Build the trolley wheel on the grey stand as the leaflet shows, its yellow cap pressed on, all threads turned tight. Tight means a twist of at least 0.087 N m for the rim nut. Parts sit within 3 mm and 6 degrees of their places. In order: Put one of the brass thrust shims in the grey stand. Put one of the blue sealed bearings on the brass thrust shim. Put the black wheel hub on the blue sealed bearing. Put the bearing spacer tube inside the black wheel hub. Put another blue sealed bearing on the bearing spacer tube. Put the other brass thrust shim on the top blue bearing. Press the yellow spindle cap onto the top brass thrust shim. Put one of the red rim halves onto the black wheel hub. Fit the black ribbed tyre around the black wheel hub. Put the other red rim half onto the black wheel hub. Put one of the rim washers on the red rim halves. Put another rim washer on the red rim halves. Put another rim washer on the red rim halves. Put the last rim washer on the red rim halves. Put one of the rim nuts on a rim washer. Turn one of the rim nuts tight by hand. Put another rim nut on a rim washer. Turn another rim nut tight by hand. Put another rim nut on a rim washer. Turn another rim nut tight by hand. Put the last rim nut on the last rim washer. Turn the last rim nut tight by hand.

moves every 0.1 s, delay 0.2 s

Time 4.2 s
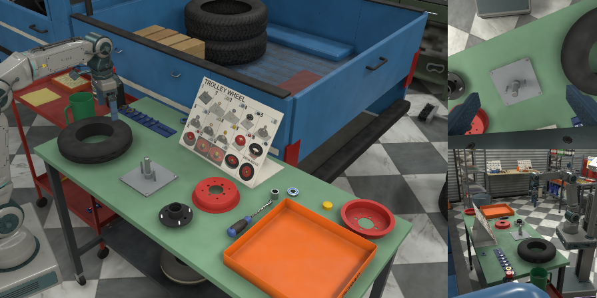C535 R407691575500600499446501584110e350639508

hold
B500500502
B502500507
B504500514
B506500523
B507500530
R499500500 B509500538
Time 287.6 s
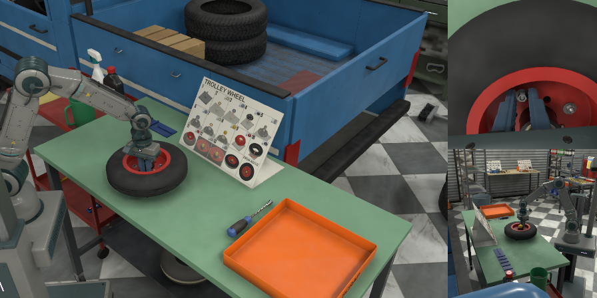C535 R433752570500600499401500513015e365645545

R500500500500438500500
R500500500500438500500e504502487
R500500500500442500500
R500500500500462500500
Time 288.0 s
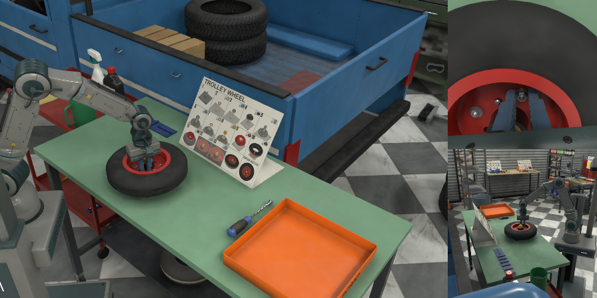C535 R433752570500600500434499425015e366645541

hold
hold
hold
R500499500500500500485
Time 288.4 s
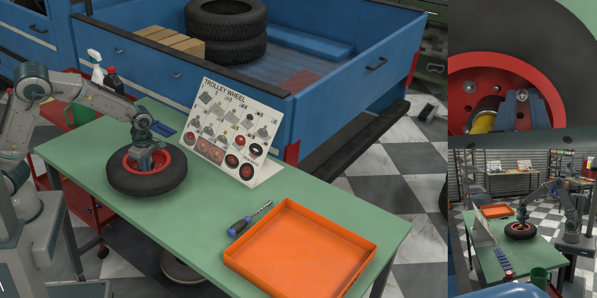C535 R433752570500600499453499412015e367646539

hold
hold
hold
R500500500500504500500
R500500499500524500500
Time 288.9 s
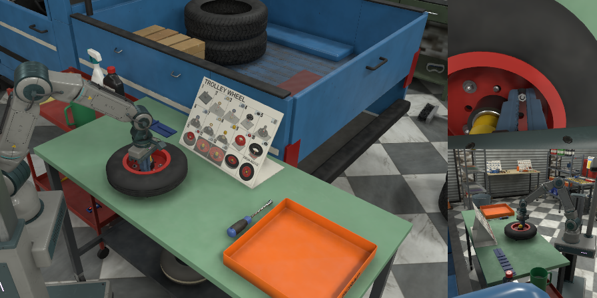C535 R433752570499600499453499412009e367646539

R500500499500547500500
R500500499500560500500
R500500499499562500500
R500500499499562500500e497499508
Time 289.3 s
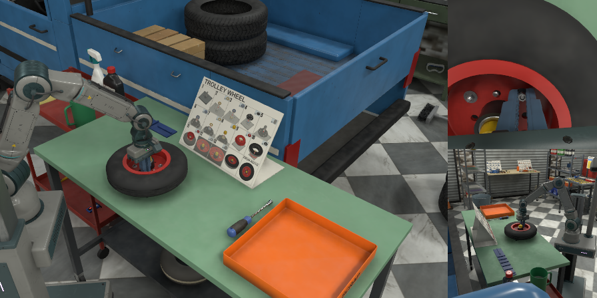C535 R433752570500600500420500440009e366645542

R500499499499562500500
R500500499500562500500
R499499499500562500500
R499499499500562500500
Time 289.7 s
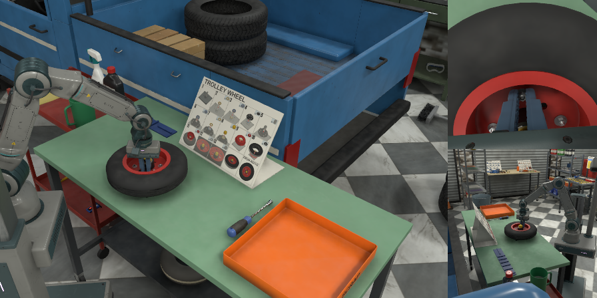C535 R434752570500600499402500522009e365645545

R499500499500562500500
R499500499500562500500
R499500499500562501500
R499500499500562501500e499500507
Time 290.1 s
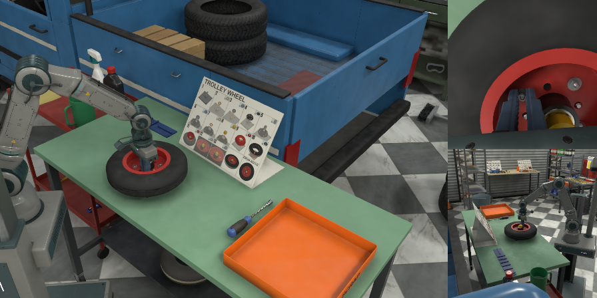C535 R434752570500600499454500589009e363645550

R499500499500562501500
R499500499500562500500
R499499499499562500500
R499499499499562500500
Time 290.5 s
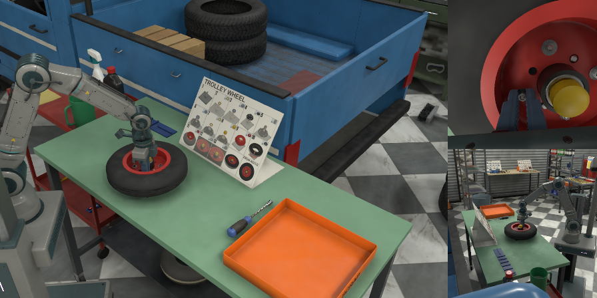C535 R434752570499600500548500587009e362645553

R499500499500562500500
R499500500500562500500e499500506
R499500500500562500500
R499500500500562500500
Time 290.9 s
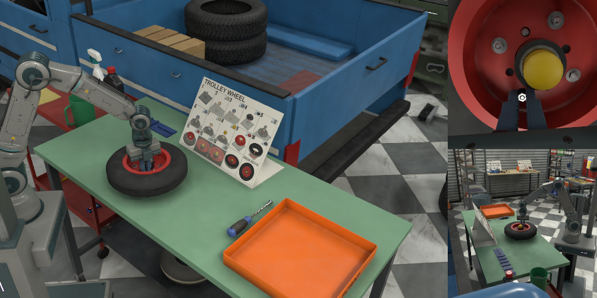C535 R433752570500600500595500530009e361645557

R500499500500562500500
R500499500500562500500
R500499500500558500500
R500499500500538500500
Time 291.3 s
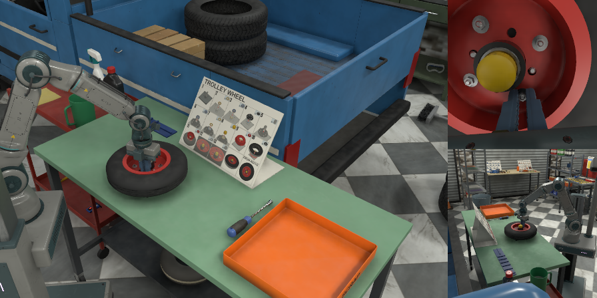C535 R433752570499600499584500446009e360645561

R500500499500515500510
R500500499500502500506
R500500500500496500500
R500499501500476500500
